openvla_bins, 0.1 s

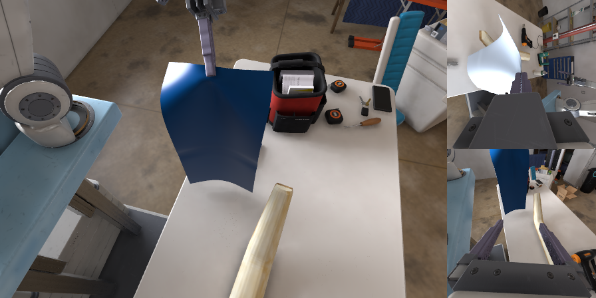R -245 297 309, 51 -38 77, 81 53 -27, 80. L -23 -150 468, 13 98 16, -20 18 -96, 2. Camera 865, -2 -52 -85

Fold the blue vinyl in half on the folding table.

128 128 128 128 128 128 255 128 128 128 128 128 128 0
